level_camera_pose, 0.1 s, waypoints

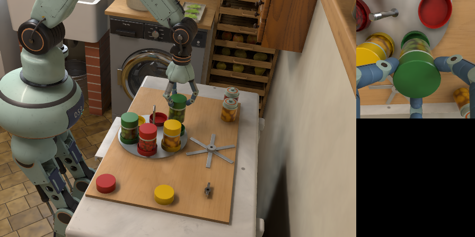R 56 728 1115, 0 100 1, 68 -1 73, 51, tips 0 -32 145, 29 17 145, -30 18 145. Base. Camera 885, 5 59 81, 100 -8 0
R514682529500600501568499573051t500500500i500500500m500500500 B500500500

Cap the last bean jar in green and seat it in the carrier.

R514682529500600500568500574036t500534483i458475472m542474472
